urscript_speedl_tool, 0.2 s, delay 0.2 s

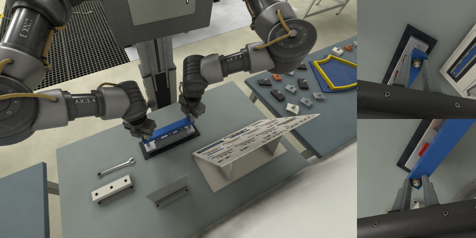R -150 610 297, 0 100 0, 95 0 -30, 21. L 47 611 393, 0 100 0, 65 0 -76, 21. Base. Camera 741, -1 85 53, 100 1 0

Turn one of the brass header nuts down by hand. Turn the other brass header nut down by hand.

speedl(in_tool([0.000, 0.000, 0.000, 0.00, 0.00, -0.02]), a=5) # right
rq_move(255) # right
speedl(in_tool([0.000, 0.000, 0.000, 0.00, 0.00, -0.02]), a=5) # left
rq_move(255) # left
set_base([0.000, 0.000, 0.00])
